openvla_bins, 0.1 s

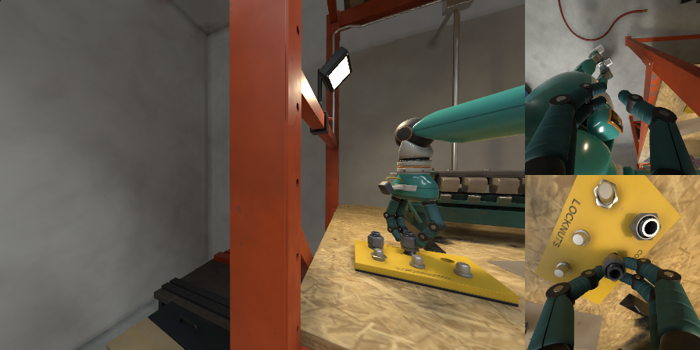R 341 143 406, 1 100 3, -21 -3 98, 19, tips 0 -18 144, 12 21 146, -12 16 146. L -147 -79 57, 14 99 -6, 55 -3 83, 16, tips 0 17 145, 12 -16 147, -12 -16 146. Base. Camera 1105, 0 -100 -1

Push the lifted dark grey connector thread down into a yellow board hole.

127 128 128 128 128 128 9 128 128 128 128 128 128 128 128 128 128 128 128 128 128 128 32 128 128 128 128 128 128 128 128 128 128 128 128
